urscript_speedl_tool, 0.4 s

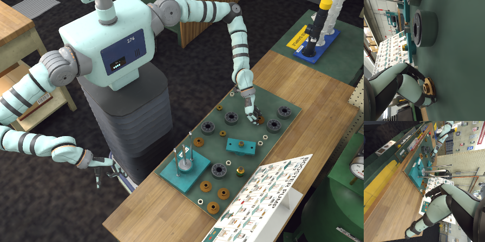R -296 980 472, 24 82 -52, 91 0 42, 60, tips 13 -11 103, 13 88 104, 5 37 62. L 279 1121 823, 63 75 -22, 33 0 94, 25, tips 12 -12 104, 13 -64 105, 5 -37 55. Base. Camera 1144, -4 80 59, 100 5 0

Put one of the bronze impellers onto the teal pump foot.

speedl(in_tool([0.000, 0.001, 0.000, 0.00, 0.00, 0.00]), a=5) # right
rq_move(65) # right
set_thumb([0.000, 0.000, 0.000]) # right
set_index([0.000, 0.000, 0.000]) # right
set_middle([0.000, 0.000, 0.000]) # right
speedl(in_tool([-0.022, -0.001, -0.028, 0.00, 0.00, 0.00]), a=5) # left
rq_move(222) # left
set_thumb([0.000, -0.001, 0.000]) # left
set_index([0.000, 0.000, 0.000]) # left
set_middle([0.000, -0.001, -0.003]) # left
set_base([0.000, 0.000, 0.000])
